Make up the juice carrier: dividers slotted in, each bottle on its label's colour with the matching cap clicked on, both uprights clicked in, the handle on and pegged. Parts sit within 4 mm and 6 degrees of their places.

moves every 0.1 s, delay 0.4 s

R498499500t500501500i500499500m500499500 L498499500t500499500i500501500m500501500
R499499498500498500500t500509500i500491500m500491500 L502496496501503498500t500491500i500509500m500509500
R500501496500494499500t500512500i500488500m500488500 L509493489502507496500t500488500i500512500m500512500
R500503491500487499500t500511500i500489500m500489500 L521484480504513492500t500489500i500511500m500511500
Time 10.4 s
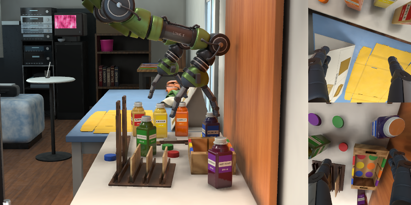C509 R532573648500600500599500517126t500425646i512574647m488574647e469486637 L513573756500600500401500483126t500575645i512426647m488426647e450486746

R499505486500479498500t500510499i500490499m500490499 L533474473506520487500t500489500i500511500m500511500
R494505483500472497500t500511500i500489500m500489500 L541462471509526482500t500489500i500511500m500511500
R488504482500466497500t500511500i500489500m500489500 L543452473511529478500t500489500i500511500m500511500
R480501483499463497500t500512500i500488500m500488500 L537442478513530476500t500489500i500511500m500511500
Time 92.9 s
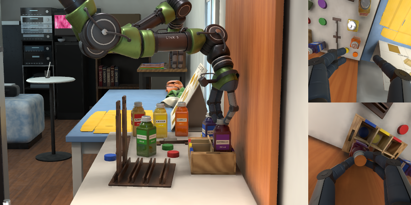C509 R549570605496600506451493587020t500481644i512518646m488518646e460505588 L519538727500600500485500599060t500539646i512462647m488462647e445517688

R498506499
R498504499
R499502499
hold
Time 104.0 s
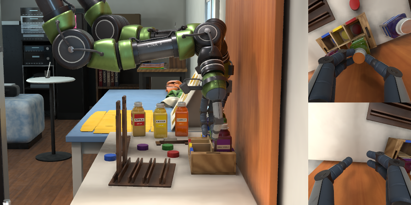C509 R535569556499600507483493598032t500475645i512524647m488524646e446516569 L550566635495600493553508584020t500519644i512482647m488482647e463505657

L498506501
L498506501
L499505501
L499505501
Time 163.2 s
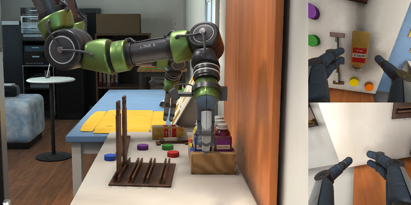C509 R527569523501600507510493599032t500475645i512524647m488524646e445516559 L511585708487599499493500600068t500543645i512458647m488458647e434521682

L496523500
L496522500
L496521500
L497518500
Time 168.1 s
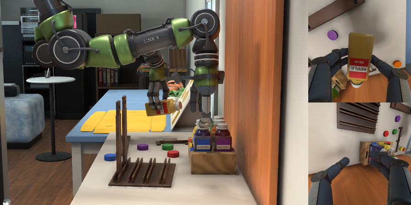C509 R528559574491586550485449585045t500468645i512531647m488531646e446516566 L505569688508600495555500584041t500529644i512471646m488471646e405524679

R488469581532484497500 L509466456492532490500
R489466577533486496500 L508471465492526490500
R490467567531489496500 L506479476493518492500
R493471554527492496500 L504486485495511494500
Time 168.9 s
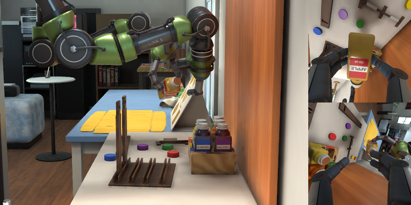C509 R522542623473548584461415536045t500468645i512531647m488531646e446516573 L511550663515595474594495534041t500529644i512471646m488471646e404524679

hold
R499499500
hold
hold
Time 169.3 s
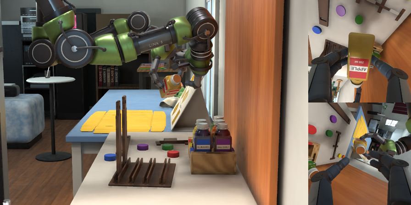C509 R522538629472539588459412525045t500468645i512531647m488531646e446516574 L511550662516595472595494531041t500529644i512471646m488471646e404524679

hold
L499498500
Lt500479494i500519494m500519494
R498499499
hold
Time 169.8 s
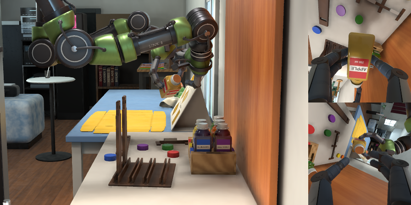C509 R522538630472537588459412524045t500468645i512531647m488531646e446516574 L511550662516595472595494531041t500529644i512471646m488471646e404524679

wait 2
R501498500498500498500 L501499499498500499500
R503496500496499497500 L503501498496499498500
R508491500491498495500 L507503495491498496500
R512487499487497494500 L511505492486497494500
R516482500482496492500 L517506489481497492500
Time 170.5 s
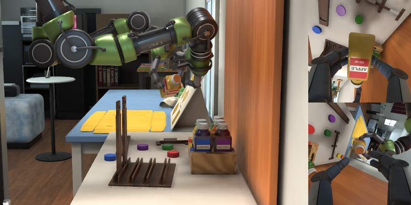C509 R522538629472538588459412525045t500468645i512531647m488531646e446516574 L512550662516595472595494531041t500529644i512471646m488471646e404524679

R519479500478496490500 L521508487478496490500
R522478503474495489500 L524510484475495489500
R523478504472495488500 L525511483473495488500
R522479506472495488500 L526511482472495487500
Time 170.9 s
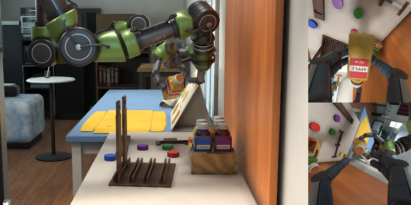C509 R525535629472549582453418533045t500468645i512531647m488531646e449514575 L515551659521590461594493534041t500529644i512471646m488471646e403524679

R519481508473495488500 L525511483473494488500
R516484508476496489500 L523509484475495489500
R513488508479497490500 L520508486478495490500
R510492506484497493500 L515506489483496492500
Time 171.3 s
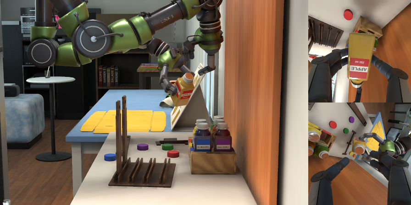C509 R532530630476573564442436551045t500468645i512531647m488531646e458509582 L523554654533573440591492540041t500529644i512471646m488471646e403524679

R507494504488498495500 L510504492488497495500
hold
L502500497497499498500
R499499499499500499500
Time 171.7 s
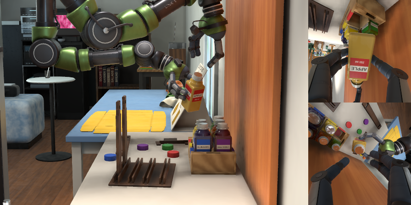C509 R538526632482588544434456561045t500468645i512531647m488531646e462504590 L530557649543552426588493547041t500529644i512471646m488471646e404524679

hold
hold
hold
hold
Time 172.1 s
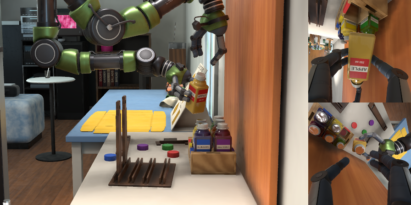C509 R539525632484591538433462563045t500468645i512531647m488531646e463503592 L532558648545547424587494548041t500529644i512471646m488471646e405524679

hold
hold
L498498499
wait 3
R497507503500499499500
R496514506500498499500
R494521509500497499500
R494522509500497499500
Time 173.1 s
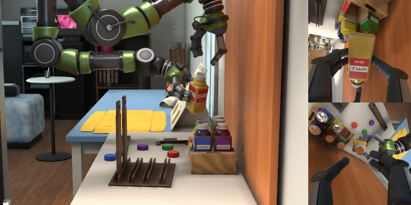C509 R539526632484591538432462563045t500468645i512531647m488531646e462503592 L532557647546547424587494548041t500529644i512471646m488471646e405524679

R494521509
R495520508
R496518507
R496516506
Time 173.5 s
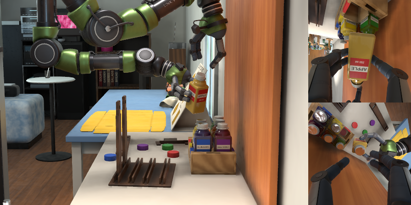C509 R538530634484591538431462562045t500468645i512531647m488531646e460504592 L532557647546547424587494548041t500529644i512471646m488471646e405524679

R496512504
R497508503
R498505502
R498502501
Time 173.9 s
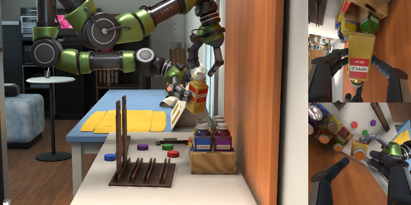C509 R537536637484591537430463561045t500468645i512531647m488531646e458506592 L532557647546547424587494548041t500529644i512471646m488471646e405524679

hold
hold
hold
R499500499t500505500i500495500m500495500
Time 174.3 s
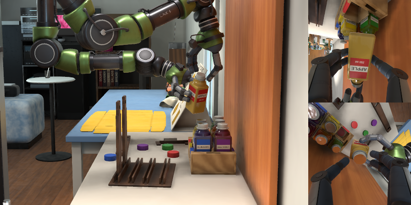C509 R536539638484591537430463561045t500468645i512531647m488531646e458506592 L532557647546547424587494548041t500529644i512471646m488471646e405524679

R499501499
Rt500505500i500495500
Rt500505500i500495500m500495500
Rt500505500i500495500m500495500
Rt500505500i500495500
Rt500505500i500495500m500495500
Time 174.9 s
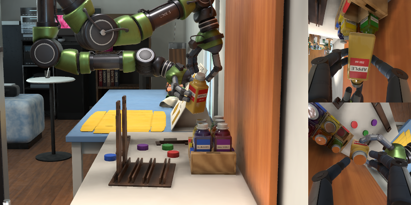C509 R536539638484591537430463561038t500472645i512527647m488527646e457506592 L532557647546547424587494548041t500529644i512471646m488471646e405524679

Rt500505500i500495500m500496500
Rt500499500i500499500m500496500
Rt500504499i500496499
Rt500514494i500489496m500491496
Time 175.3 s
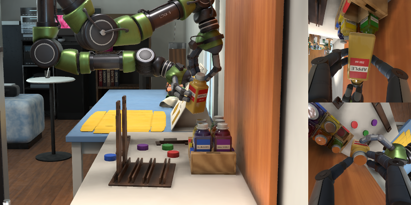C509 R536540638484591537430463561025t500478646i512521647m488521646e457506592 L532557647546547424587494548041t500529644i512471646m488471646e405524679

Rt500524490i500483494m500485494
Rt500525488i500481492m500482492
Ri500480492m500481492
Rt500523490m500480492
Rt500522490
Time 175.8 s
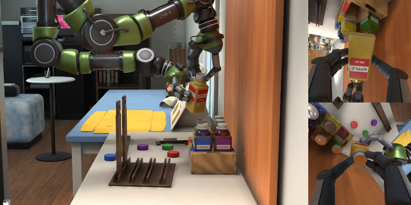C509 R536540638484591537430463561022t500480645i512520647m488520646e457506592 L532557647546547424587494548041t500530645i512471646m488471646e405524679

hold
hold
hold
hold
hold
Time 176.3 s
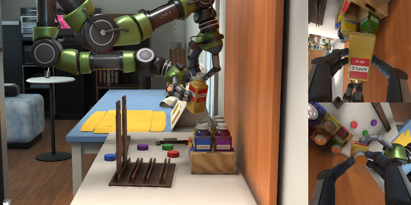C509 R536540638483591538430462561021t500482644i512520647m488520646e458506592 L532557647546547424587493548042t500531645i512471646m488471646e405524679

L499499500t500489498i500510498m500510498
Lt500499500i500501500m500501500
Lt500501500i500498500m500499500
Lt500502500i500497500m500498500
Lt500503500i500497500m500497500
Lt500505500i500495500m500495500
Rt500520492i500479492m500480492 Lt500505500m500495500
Lt500503500
R499498499
hold
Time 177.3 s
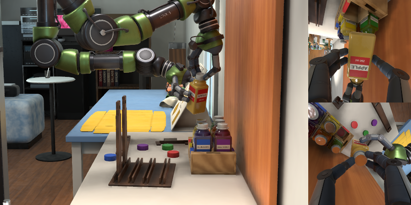C509 R536540638484591537430463561019t500483644i512519647m488519646e457506592 L532557648546547424587494548051t500535645i512467647m488466646e405524679

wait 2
L497497502
L494494507
L490490513
L487488519
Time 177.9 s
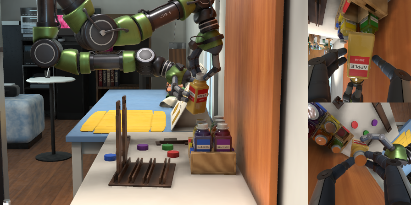C509 R536540638484591537430463561019t500482644i512519647m488518646e457506592 L532557648546547424587494548057t500537645i512464647m488463646e405524679

L486486521
L485485523
L486486520
L489489516
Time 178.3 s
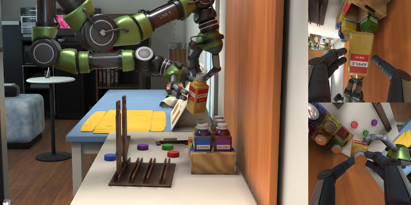C509 R536540638484591537430463561019t500482644i512519647m488518646e457506592 L530555651546547424587494548057t500537645i512464647m488463646e403524678

L493492510
hold
hold
L498499500
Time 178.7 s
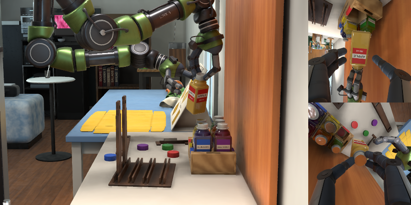C509 R536540638484591537430463561019t500482644i512519647m488518646e457506592 L526551657546547424587494548057t500537645i512464647m488463646e400524677

hold
hold
R500497497498496498500
R501496495496491496500
R503495494493482492500t500519492i500481491m500482492
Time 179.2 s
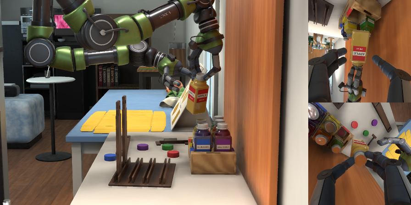C509 R536540638484591537430463561019t500482644i512519647m488518646e457506592 L525550659546547424587494548057t500537645i512464647m488463646e399524677

R503495493491475490500
R502496494490469488500
R500497495490465487500
R496498497490463488500
R493498498490462488500
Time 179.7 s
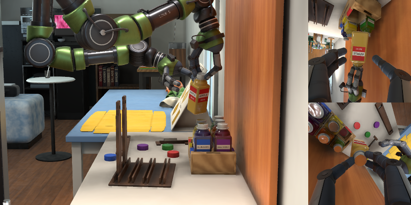C509 R537539637484594531422469554020t500482644i512519646m488518646e457506593 L525550659546547424587494548057t500537645i512464647m488463646e399524677

R492498500490462490500
R492499500490463491500
R495506500492468493500
R497516500494474495500
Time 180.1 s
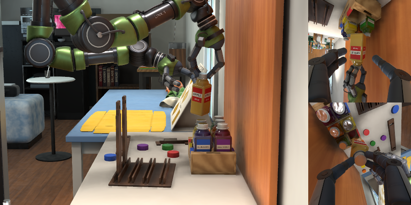C509 R537539635488598516404485525020t500482644i512519646m488518646e453509593 L525550659546547424587494548057t500537645i512464647m488463646e399524677

R499528500497483498500t500518493i500481492
R499536500
R499535499
R499528499
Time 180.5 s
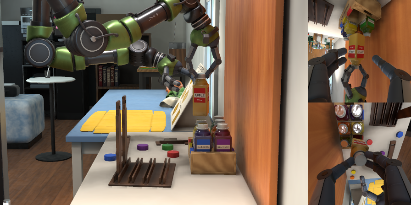C509 R536540635494600502401494488020t500482644i512519646m488518646e449511592 L525550659546547424587494548057t500537645i512464647m488463646e399524677

R498517499
R498508499500500499500
hold
hold
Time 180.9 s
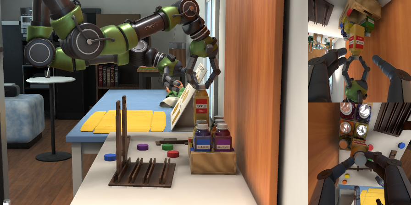C509 R536550635495600499403495477020t500482644i512519646m488518646e447513591 L525550659546547424587494548057t500537645i512464647m488463646e399524677

R499499500
hold
hold
R499499500500499502500
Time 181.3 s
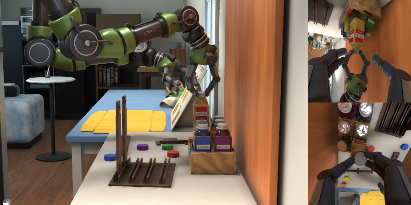C509 R536554635495600499403495477020t500482644i512519646m488518646e446513590 L525550659546547424587494548057t500537645i512464647m488463646e399524677

R499499500500498504500
R500499499500497505500
hold
R500499499
R499498500500499501500
hold
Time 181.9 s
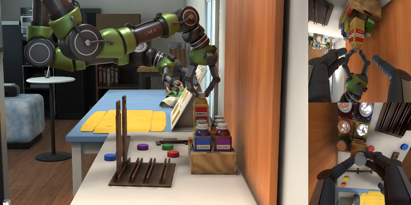C509 R536554635493600499403493476020t500482644i512519646m488518646e448512591 L525550659546547424587494548057t500537645i512464647m488463646e399524677

hold
hold
R499499499
hold
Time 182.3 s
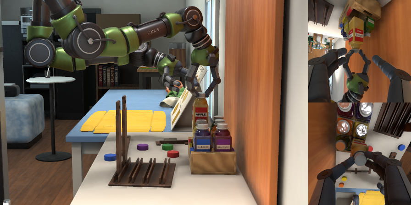C509 R536554635490600499404490474020t500482644i512519646m488518646e449512591 L525550659546547424587494548057t500537645i512464647m488463646e399524677

hold
R498499499
R498501499501500500500
R497503500
R498504500
R498504500
R498504500
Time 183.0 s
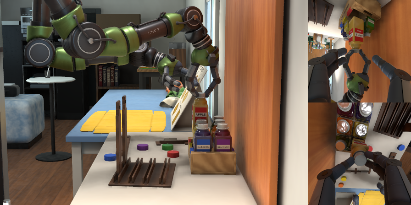C509 R536555635490600499404490474020t500482644i512519646m488518646e449512591 L525550659546547424587494548057t500537645i512464647m488463646e399524677

R499503499
R499503499
R500502498
R501502497
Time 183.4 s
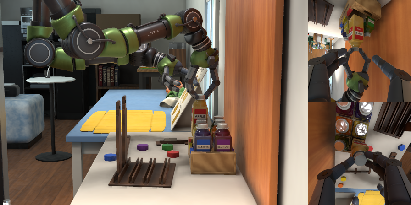C509 R535556635490599500404490474020t500482644i512519646m488518646e448512591 L525550659546547424587494548057t500537645i512464647m488463646e399524677

R502502496
R502503496
R501503497
R500504498
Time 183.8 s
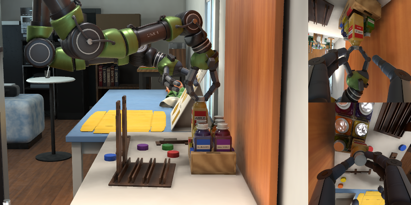C509 R535558635490599500404490474020t500482644i512519646m488518646e448512591 L525550659546547424587494548057t500537645i512464647m488463646e399524677

R499505499
R498506500
R497506501
R497506501
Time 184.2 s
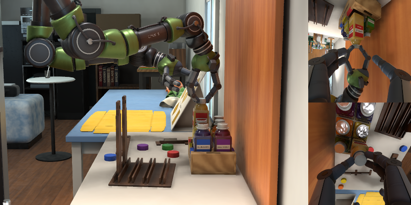C509 R536559634490599500404490474020t500482644i512519646m488518646e448512590 L525550659546547424587494548057t500537645i512464647m488463646e399524677

R497505501
R498505500
R499505500t500517494
R499506499
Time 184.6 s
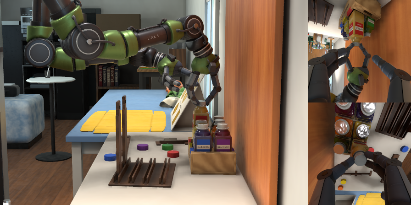C509 R536561635490599500404490474020t500482644i512519646m488518646e448512590 L525550659546547424587494548057t500537645i512464647m488463646e399524677

R499506499
R499506499
R499506499
R499506499
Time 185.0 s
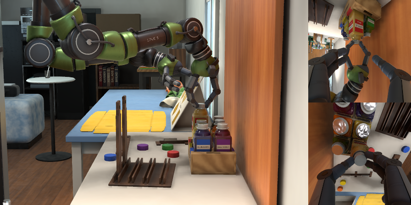C509 R536563635490599499404490474020t500481645i512519646m488518646e448512590 L525550659546547424587494548057t500537645i512464647m488463646e399524677

R499505499
R499505499
R498505499
R498506500
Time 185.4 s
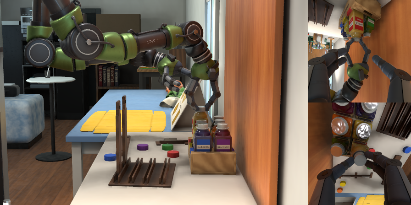C509 R536566635490599499404490474020t500481645i512519646m488518646e448512590 L525550659546547424587494548057t500537645i512464647m488463646e399524677

R498506500
R499506500
R499505499
R499506499
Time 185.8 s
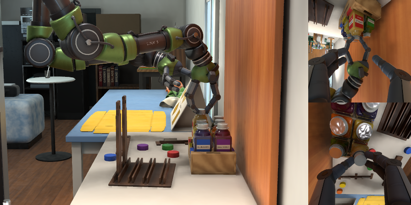C509 R536568635490599500404490474020t500481645i512519646m488518646e448512590 L525550659546547424587494548057t500537645i512464647m488463646e399524677

R499506499
R499506499
R499505499
R499505499
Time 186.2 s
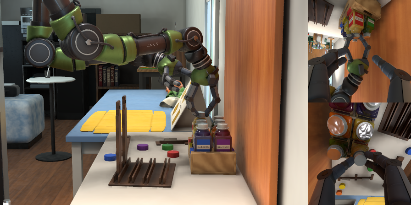C509 R536570635490600500404490474020t500481645i512519646m488518646e448512590 L525550659546547424587494548057t500537645i512464647m488463646e399524677

R499504499
hold
hold
hold
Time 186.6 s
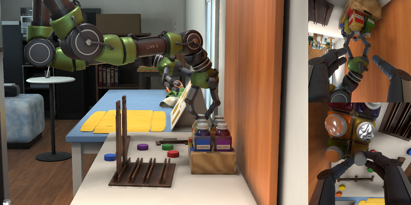C509 R536573635490600500404490474020t500481645i512519646m488518646e448512590 L525550659546547424587494548057t500537645i512464647m488463646e399524677

hold
Rt500509497i500490496m500491496
Rt500499500i500500501m500500501
Rt500498500i500502500m500502500
R498499499t500497500i500503500m500503500
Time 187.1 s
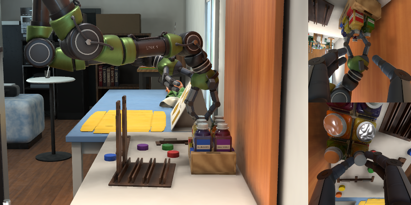C509 R536573635490600500404490474021t500480645i512519646m488518646e448512590 L525550659546547424587494548057t500537645i512464647m488463646e399524677

R498493499t500497500i500503499m500503499
R499487499t500498500
R499484499
R499485499i500501500m500501500
Rt500499500
Ri500501501m500501501
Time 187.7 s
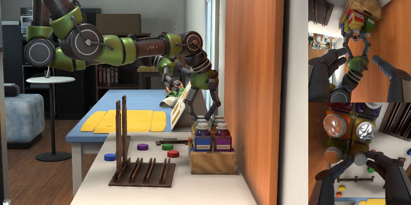C509 R536572635490600500404490474028t500477645i512522646m488522646e447513590 L525550659546547424587494548057t500537645i512464647m488463646e399524677

R499497500t500499501m500501501
Rt500499501
Rm500501500
hold
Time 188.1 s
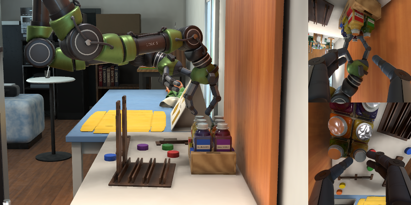C509 R536568635490600500404490474030t500476645i512523646m488523646e447513590 L525550659546547424587494548057t500537645i512464647m488463646e399524677

hold
R499498499 L499502499
Re501507500 L499506499e501507500
Re501513500 L499512499e501514500
Re502519501 L499517499e501520500
Re502521501 L499521500e501523500
